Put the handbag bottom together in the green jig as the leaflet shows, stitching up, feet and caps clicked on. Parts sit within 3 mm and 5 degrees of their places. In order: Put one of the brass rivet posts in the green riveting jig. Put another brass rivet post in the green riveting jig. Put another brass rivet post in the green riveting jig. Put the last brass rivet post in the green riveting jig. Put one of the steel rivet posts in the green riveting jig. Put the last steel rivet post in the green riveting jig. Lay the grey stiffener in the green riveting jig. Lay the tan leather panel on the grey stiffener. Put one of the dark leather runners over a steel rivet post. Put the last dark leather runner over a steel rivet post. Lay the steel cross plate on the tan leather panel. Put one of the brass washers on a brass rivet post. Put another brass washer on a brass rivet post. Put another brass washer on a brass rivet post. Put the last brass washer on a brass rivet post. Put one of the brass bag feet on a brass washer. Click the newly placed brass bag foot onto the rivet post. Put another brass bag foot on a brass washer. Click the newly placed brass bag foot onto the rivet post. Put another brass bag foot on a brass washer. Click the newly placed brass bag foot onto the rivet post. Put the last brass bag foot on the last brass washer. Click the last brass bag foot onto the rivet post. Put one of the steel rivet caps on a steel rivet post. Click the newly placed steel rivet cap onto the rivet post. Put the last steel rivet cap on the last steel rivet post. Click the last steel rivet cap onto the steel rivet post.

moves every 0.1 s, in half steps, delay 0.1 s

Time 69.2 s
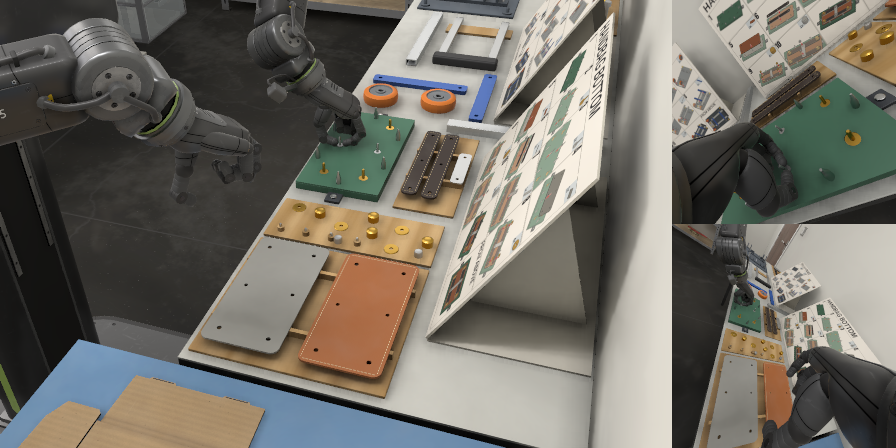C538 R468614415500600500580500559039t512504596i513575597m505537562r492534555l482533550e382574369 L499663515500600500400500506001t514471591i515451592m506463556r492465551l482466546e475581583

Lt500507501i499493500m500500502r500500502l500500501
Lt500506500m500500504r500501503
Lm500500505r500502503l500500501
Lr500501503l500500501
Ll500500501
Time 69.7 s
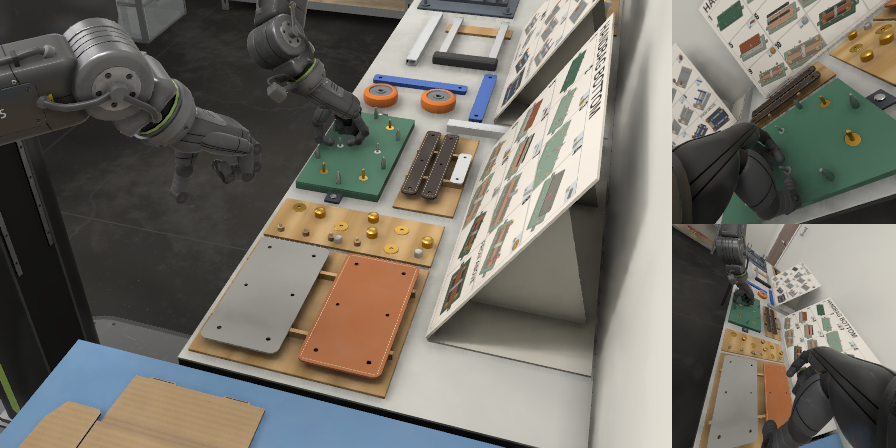C538 R468614414500600500580500559039t512504596i513575597m505537563r492534555l482533550e382574369 L499663515500600500400500506011t514477591i514444592m506463560r492466553l482466547e475581583

Ll500501503e499510502
hold
L499498502m500500501
L499488502e496504507
L499480502
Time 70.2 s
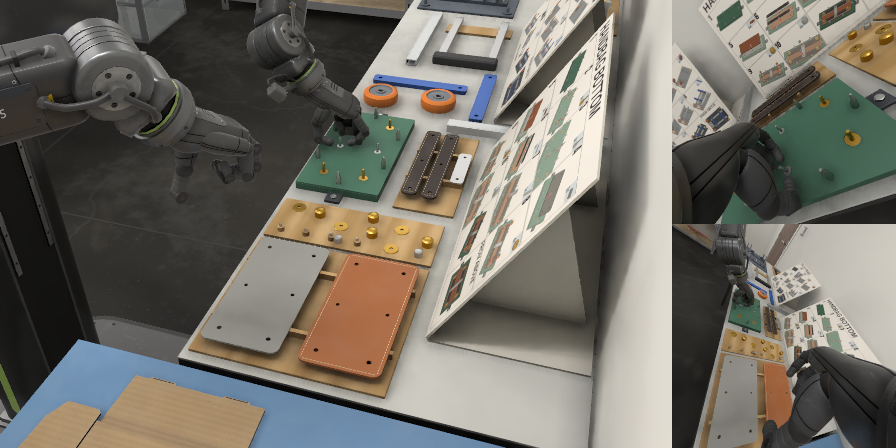C538 R468614415500600500580500559039t512504596i513575597m505537562r492534555l482533550e382574369 L499663515500600500400500506012t514478591i514444592m506463562r492466555l482467550e474582584

L497470501
L498466499
L498472499
hold
hold
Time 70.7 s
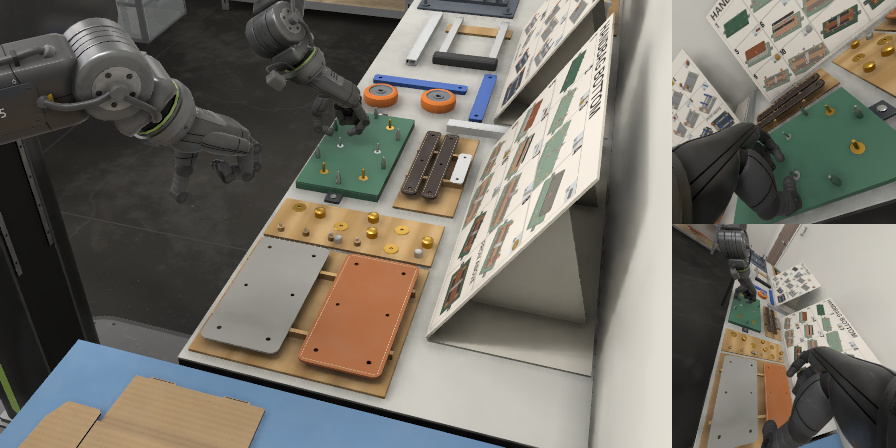C538 R468614415500600500580500559039t512504596i513575597m505537562r492534555l482533550e382574369 L499657515500600500400500506012t514478591i514444592m506463562r492466555l482467550e473581586

hold
L499498502
hold
R498500495500508500500 L497492494498502499500
R499500481504522500500 L494484481497506501500
R499512465506536501500 L489478453495510502500t499505500i499494500
R498534453506542501500 L480480419495512502500t499510501i499489500e533486439
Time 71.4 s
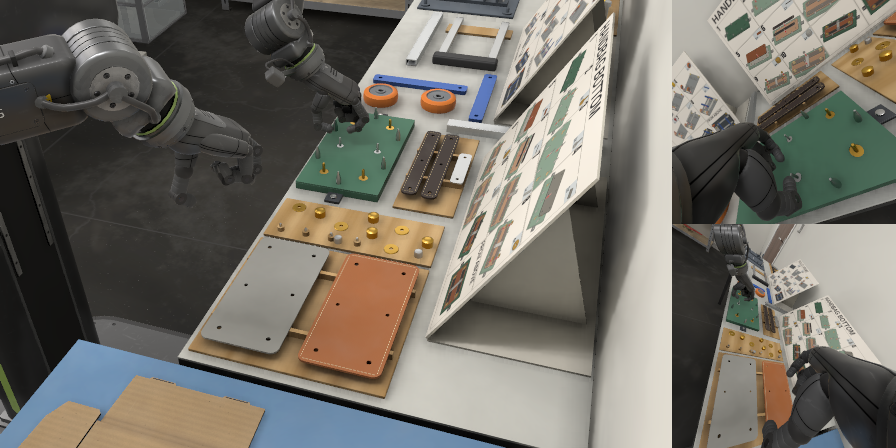C538 R468615413500600502585499553039t512504596i513575597m505537562r492534555l482533550e380575369 L499655513500600499400500508012t514478591i514444592m506463562r492466555l482467550e474580584

R497560451506546501500 L474488393493512501500t499514503i499484504e545488404
R500582454506546501500 L470494375493512501500t499513505i499487505e549494385
R499596463506546501500 L469496369493512501500t499509504e544500378
R497602471506544501500 L468498366492512502500e535506380
R497606480504544500500 L468498366492512502500t500502501i500499501e527508380
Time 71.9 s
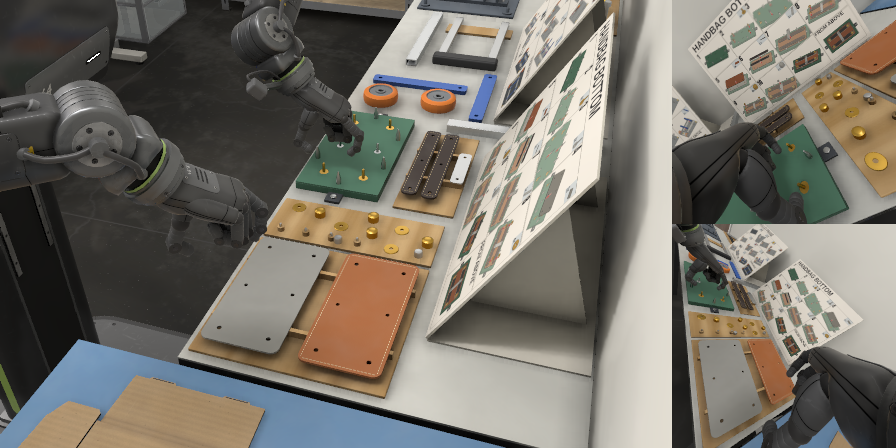C538 R468630403500600507597499522039t512504596i513575597m505537563r492534555l482533550e376581368 L493653489499600495401500517037t513495596i513426597m506463563r492466555l482467550e483578561

R496608486504546500500 L466500365492512502500e516498370
R498602492507546499500e517532498 L469502369491512500500e506492371
R497596496507546499500e521534500 L469510374491512500500e500502379
R496580498507546499500 L475520395491512500500e496516407
R497562501504546500500 L481530426492514502500
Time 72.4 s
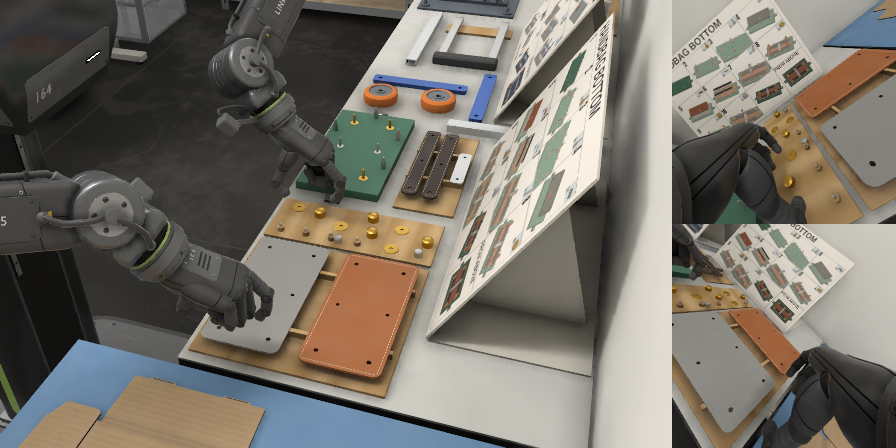C538 R468652400502599512599499489039t512504596i513575597m505537563r492534555l482533550e378587367 L487655461497599490403500525039t513496596i513425597m506463563r492466555l482467550e485579535

R499538502504536500500 L490528460493512501500
R500518504503522499500 L495518484
hold
hold
hold
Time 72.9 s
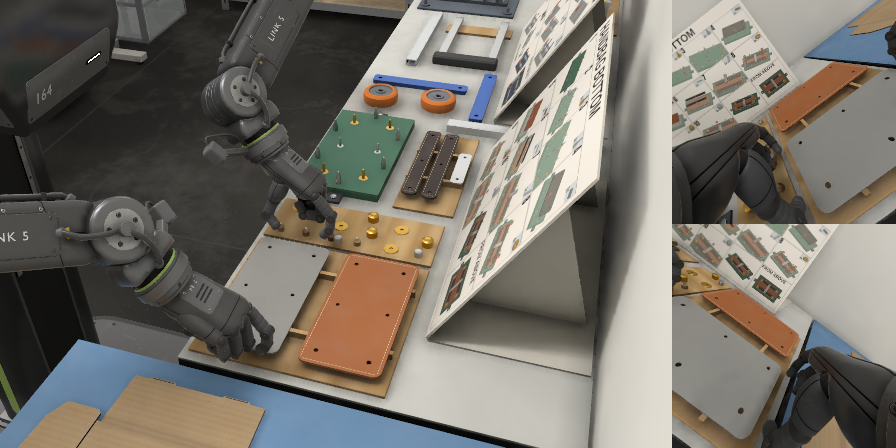C538 R468659400505599514595500469039t512504596i513575597m505537563r492534555l482533550e381589367 L485659453496599487405500531039t513496596i513425597m506463563r492466555l482467550e484582531

hold
hold
hold
L500498504
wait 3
R499510502 L497510501
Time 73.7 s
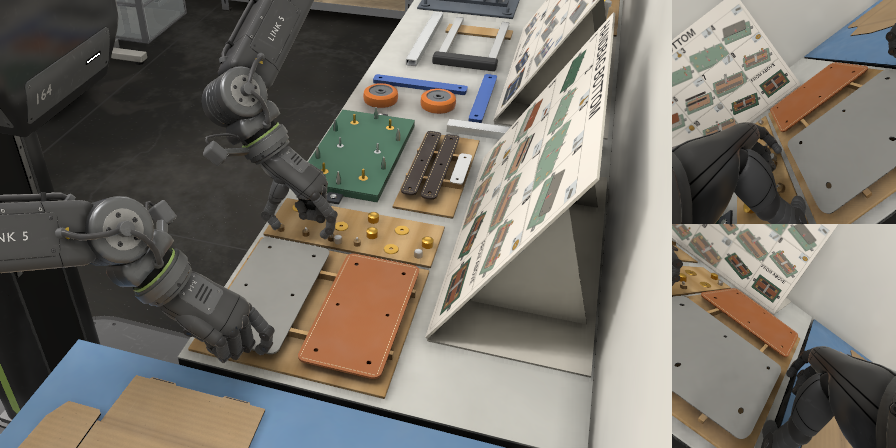C538 R468659400505599514595500469039t512504596i513575597m505537563r492534555l482533550e381589367 L485659453496599487405500531039t513496596i513425597m506463563r492466555l482467550e485582532

R501522503499502502500 L496520498499498502500
R500526504 L496524498
R502522505 L496522498
R501514507 L497514496
R501506510 L496506495
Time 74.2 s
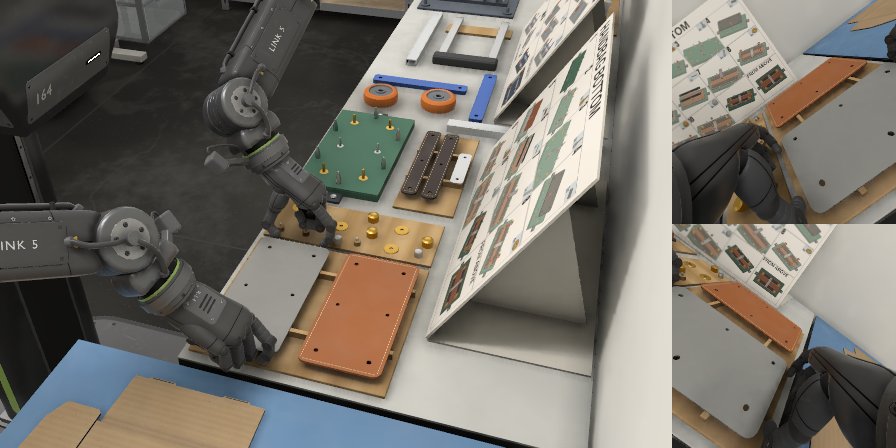C538 R468663400504599513595500469039t512504596i513575597m505537563r492534555l482533550e383591368 L485663453495599487405499530039t513496596i513425597m506463563r492466555l482467550e485585531

R501500510 L497500494
R501496510 L496496495
R500482509 L498482499
R500464512t501500500 L499464506e499470506
R508450532 L507450529
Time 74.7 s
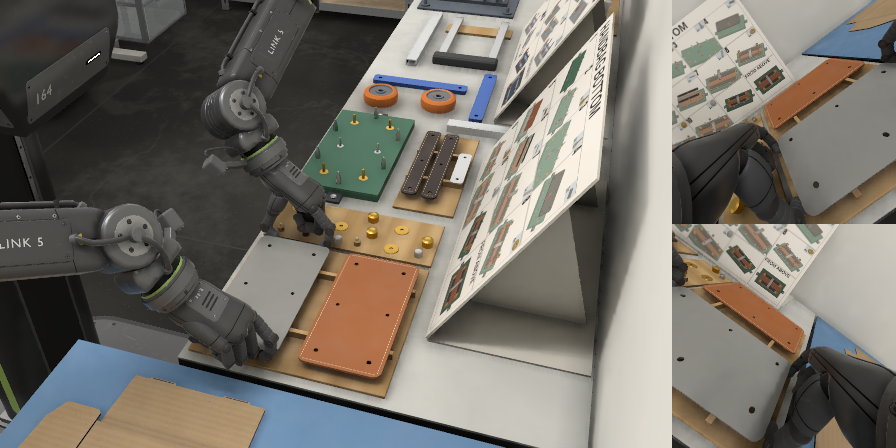C538 R469661402504599513595500468039t511504596i512575597m505537563r492534555l482533550e384590368 L485661452495599487405499530039t511496596i512425597m506463563r492466555l482467550e484584530

R517446557 L516448554
R527458581t502500501e565478510 L526458578t502500500
R531472594i500499501 L530472591
R531484601t503499501 L532484597e497484598
R532492604 L532494600t502500500e491486600
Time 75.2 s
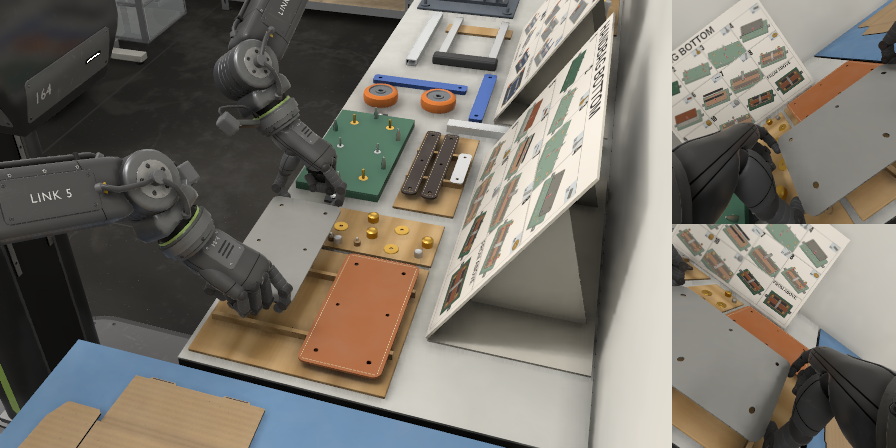C538 R474654417504599513595500468039t511504597i512574598m505537563r492534555l482533550e396587370 L490653467495599486405500530039t511496596i512425597m506463563r492466555l482467550e485578547

R532496604t503500500i501500500 L531496601t503500500e485490599
R533498602 L531498601e480494600
R533498602t503500499 L531498601e474498606
R532498604 L531500601500500500500e468512605
R532498604 L530500600t504501500e460522611
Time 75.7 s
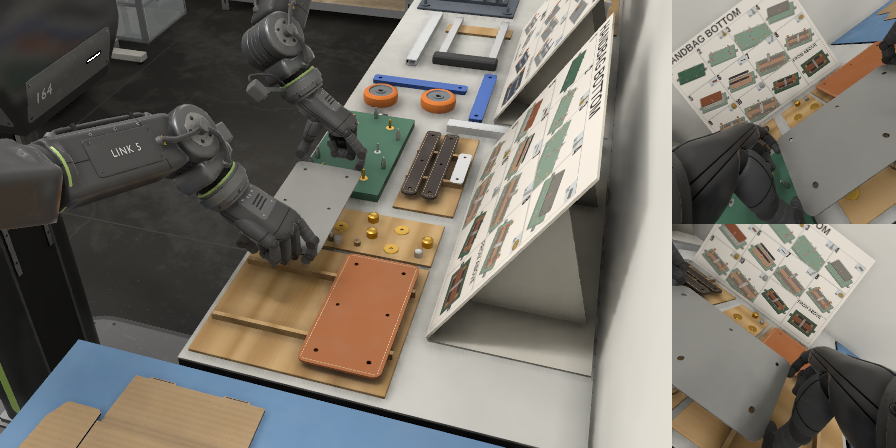C538 R481654436504599513595500468039t512504596i512575598m505537563r492534555l482533550e413587377 L496653486495599486405500530039t512496596i512425597m506463563r492466555l482467550e482576565

R533498602t503500500 L532498600e453532607
R531498601 L531498599e446536603
R530498603i501500499e580504580 L532498600
R530498603e578488588 L531500599e438528589
R533498602e571478591 L531498599e436528579
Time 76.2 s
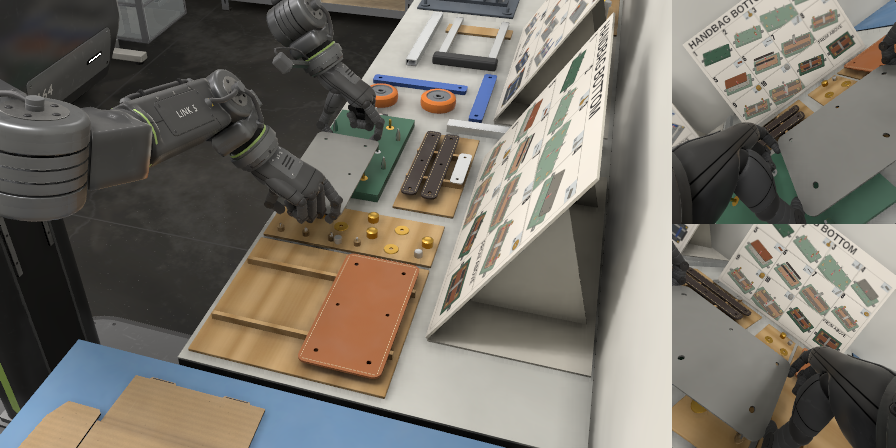C538 R489653459504599513595500468039t512504596i513575597m505537563r492534555l482533550e434588395 L505653509495599486405500531039t512496596i512425597m506463563r492466555l482467550e469583592

R533498602e566470600 L531500599e436522572
R533498602e560478603 L532500600t504500500i501500499
R532500600i501499501e550490600 L532502597e440518556
R531506594e542506594 L529506593e443522546
R524514577 L522514576i501500500
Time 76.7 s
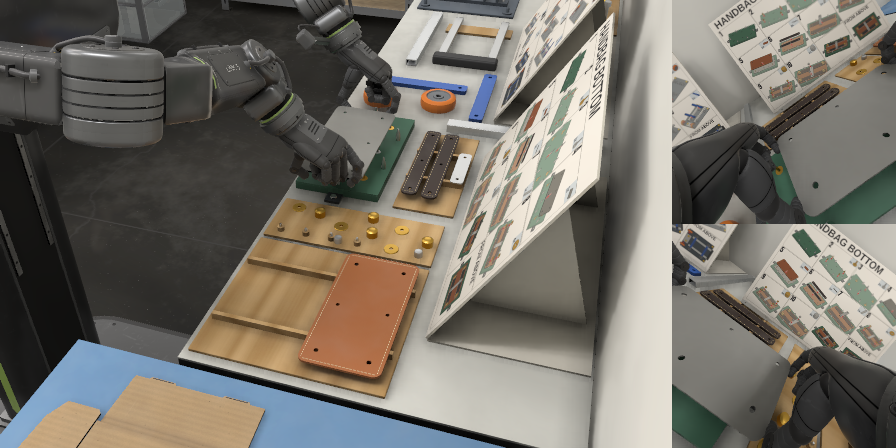C538 R496654480504599513595500468039t512504596i513575597m505537563r492534555l482533550e447584415 L512654530495599486405500531039t512496596i513426596m506463563r492466555l482467550e455587605

R517518557t504500500 L516518554
R508516532 L507516529t504500501i501500501
R503508515
R500502504
hold
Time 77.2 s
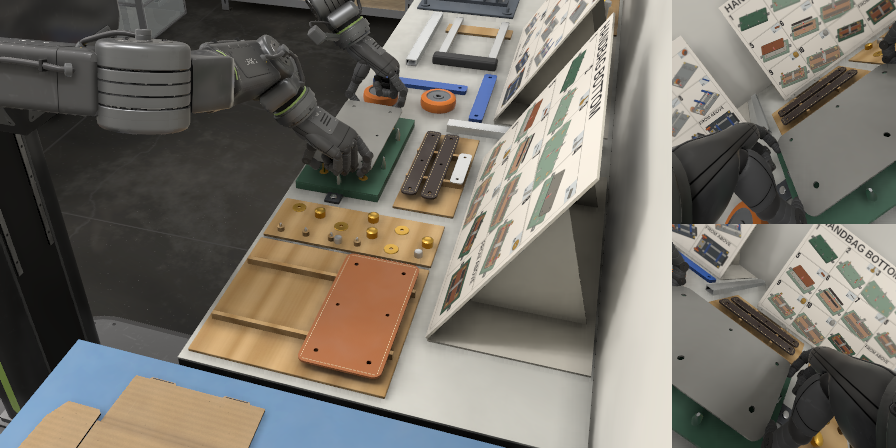C538 R498657487504599513595500468039t513504596i513574597m505537563r492534555l482533550e449587422 L514657537495599486405500531039t513496597i513426597m506463563r492466555l482467550e452589608

Rt503499500
hold
R500502500 L497500496501500498500t504499499
R499506497499498497500 L497504494499500497500
R499510497 L497508494500500496500
R499512497 L497512494
R498512499 L497512494i500499500
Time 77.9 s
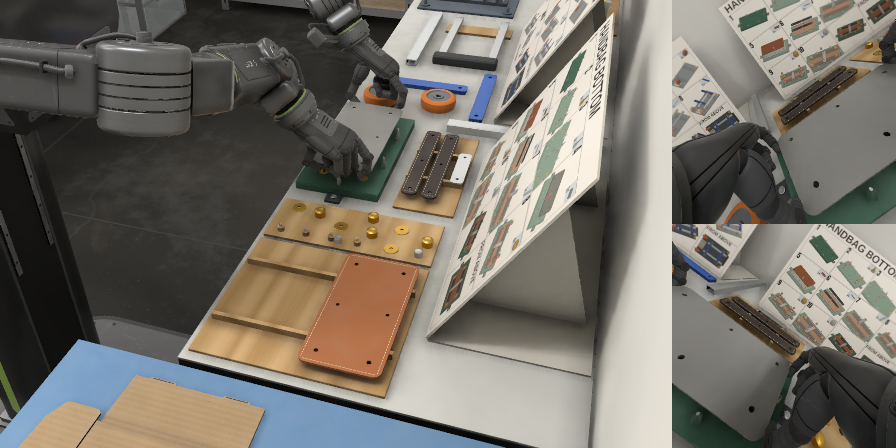C538 R499658487505599513595499469039t513504596i513574597m505537563r492534555l482533550e449588422 L514658537496599486405501531039t513496596i513426597m506463563r492466555l482467550e452589608

R500512500i500501500 L497510496
R499510502t503500501 L497508496
R497510501 L497510496
R497508501i501500500 Li500501500
Lt504501500
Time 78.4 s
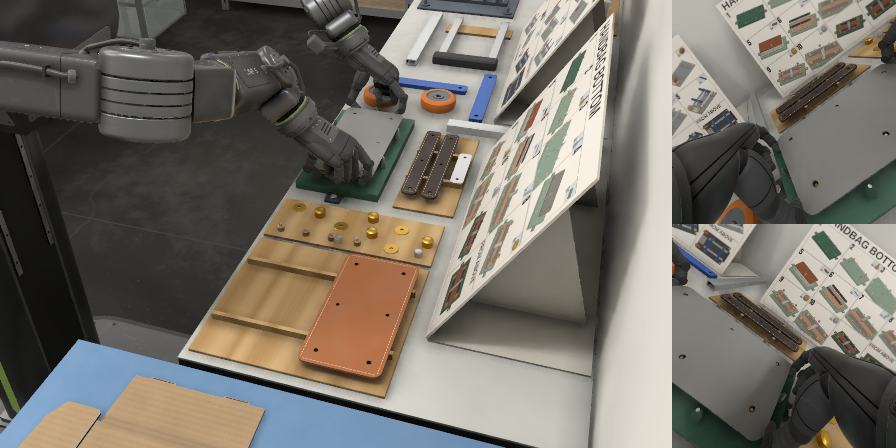C538 R499661487505599513595499469040t513504597i512575597m505537563r492534555l482533550e449590422 L514661537497599486405501531039t513495596i513425597m506463563r492466555l482467550e453590607

Rt503500500 L496500498
Lt503501501
Ri501499500
Rt503500500 L497498496
hold
R499502497 L498498499
R497502496 Lt504500500
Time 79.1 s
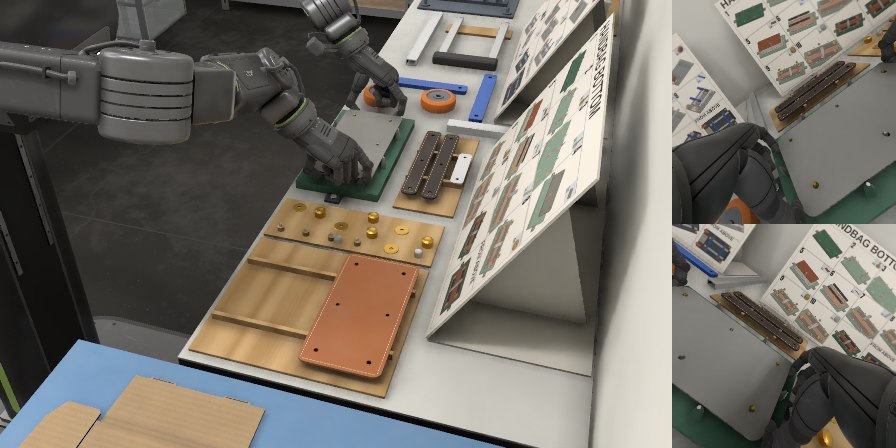C538 R499661487505599513595499469039t513504597i513575597m505537563r492534555l482533550e449590422 L514661537497599487405501531039t512496597i512426597m506463563r492466555l482467550e453590607

R498502495 L499500502
R498500495 L499500502
R498500495t501500500 L499498502
R497500494 L498498504
R497500494 L500498504t501500500
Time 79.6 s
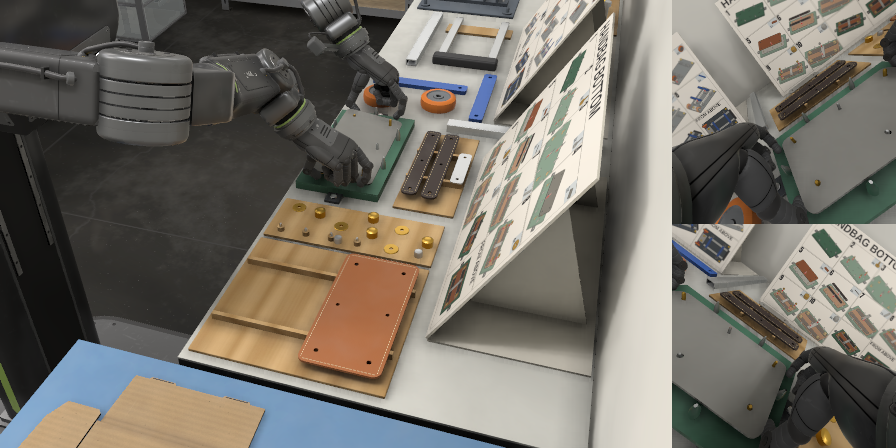C538 R498661487505599513595499469039t515504596i513574597m505537563r492534555l482533550e449590421 L515661538497599487405501531039t515496597i513426597m506463563r492466555l482467550e452590608

R497498489t499500500i499500500 L500496504
R497490480 L500478504t499499500
R496480466t498500500e491480475 L498460495t498500500e494496503
R498476437e481474451 L499452461500500500500e519486485
R497480410t499500500e468474428 L498458419t498500500e552480462
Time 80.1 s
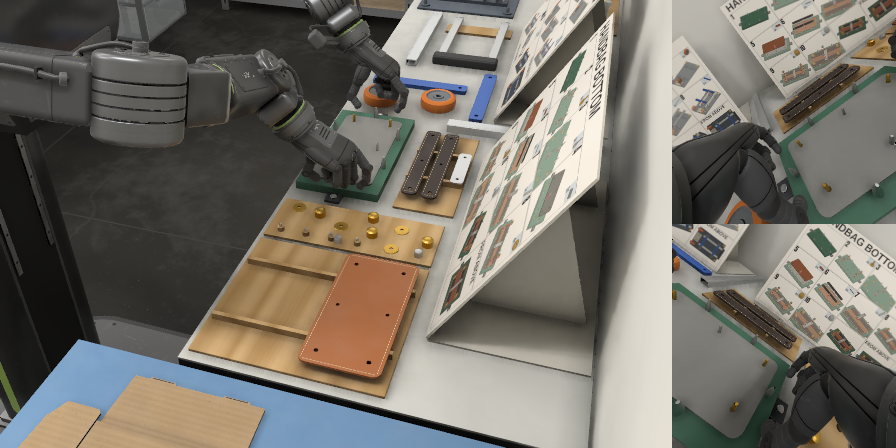C538 R498659483505599513595499469039t514504596i512574597m505537563r492534555l482533550e448589419 L515657538497599486405502530039t514496597i513426597m506463563r492466555l482467550e451590608

R497488384e457478411 L499472385e578480436
R497494371e449484406 L497486367e591482417
R496496368e442488409 L498494362e592484407
R496498368e438490414 L496496361500500500500
R496498368e433492418 L496498361
